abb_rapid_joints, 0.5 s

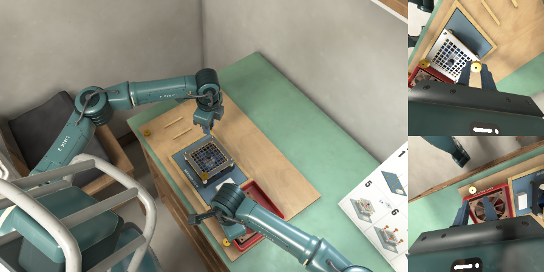R joints 97 49 -91 135 -84 90 -61, 310 -150 922, 0 0 -100, 55 83 0, 31. L joints 99 11 -95 62 -81 91 147, 560 50 953, 0 0 -100, 99 10 0, 23. Torso joints 330. Base. Camera 39 -272 1854, 45 30 -84, 51 -86 -3
T_ROB_R: MoveAbsJ [96.5,48.7,-91.1,134.6,-84.4,89.5,-60.7], vmax, fine, tool0;
T_ROB_R: g_MoveTo 31.2;
T_ROB_L: MoveAbsJ [98.9,11.2,-94.9,62.0,-80.8,91.3,146.5], vmax, fine, tool0;
T_ROB_L: g_MoveTo 22.6;
Set_torso [329.7];
Set_base [0.0,0.0,0.0];

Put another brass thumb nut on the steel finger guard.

T_ROB_R: MoveAbsJ [90.2,50.6,-95.6,136.4,-93.7,86.3,-69.3], vmax, fine, tool0;
T_ROB_L: MoveAbsJ [98.9,8.5,-95.1,58.5,-80.6,91.2,153.9], vmax, fine, tool0;
T_ROB_L: g_MoveTo 17.7;
Set_base [-0.2,0.0,0.0];
